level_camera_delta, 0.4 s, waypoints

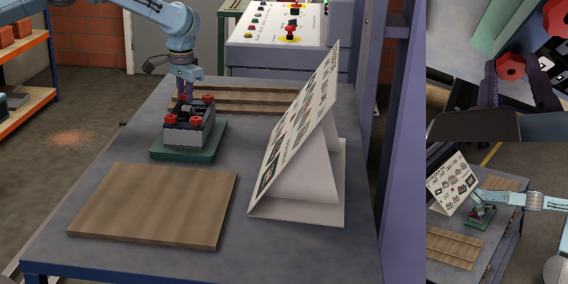R -82 518 1399, 0 100 0, 59 0 -80, 29. Base. Camera 615, 0 43 90, 100 0 0

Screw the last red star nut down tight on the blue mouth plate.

R512501502501602501471 B500500500
